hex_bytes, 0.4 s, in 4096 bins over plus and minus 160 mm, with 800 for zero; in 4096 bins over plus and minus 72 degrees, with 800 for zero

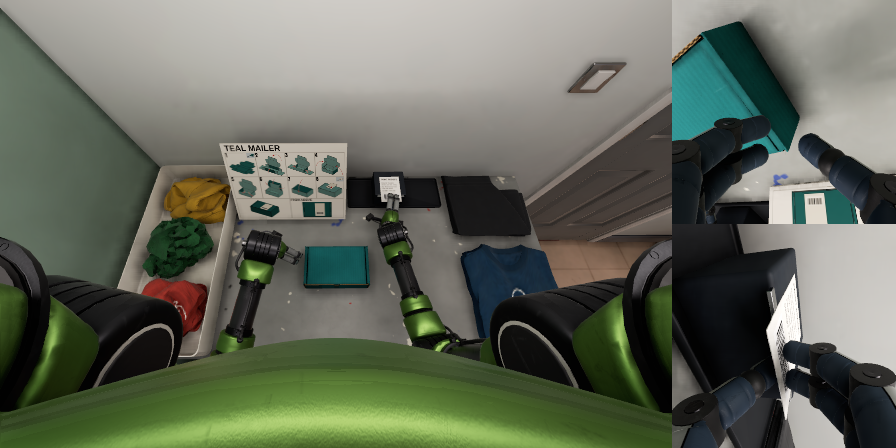R 211 821 490, 20 20 96, 4 -98 20, 0, tips 0 -8 146, 12 8 147, -12 7 148. L -145 791 265, 37 92 9, -77 25 58, 20, tips 0 19 146, 12 -18 146, -12 -18 147. Base. Head 0 65. Camera 903, 0 91 43, 100 0 0

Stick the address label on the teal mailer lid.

800800800800800800FFF8008737D78007EB7EB8007CC7ED800800800800800800D68800800800800800800800800800800800800800800
